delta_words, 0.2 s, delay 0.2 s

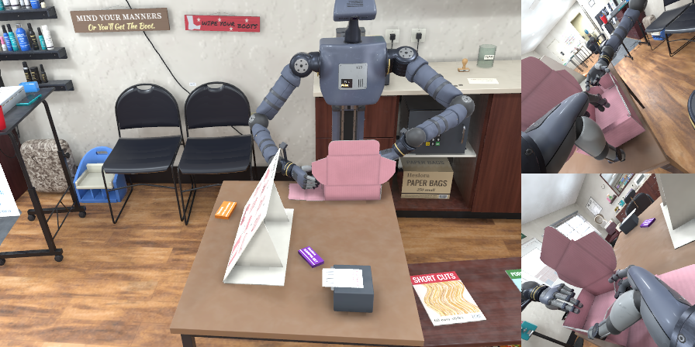R 195 960 1637, 100 7 -5, -6 4 -100, 64, tips 18 -9 123, 16 97 126, 6 43 75, -10 40 67, -22 39 60. L 392 967 1628, -19 98 1, 98 19 -8, 85, tips 15 3 124, 24 -96 125, 6 -97 126, -10 -43 72, -21 -39 59. Base. Camera 1828, -3 49 87, 100 6 0

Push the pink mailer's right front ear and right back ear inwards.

R left 1 down 8 near 1 tipleft 1 close 2t485504499i497502500m500500500r500500501l500500500 L left 26 up 38 near 2 ccw 5 tipright 4t500500500i500500501m500500500r500502495l501500500 B500500500
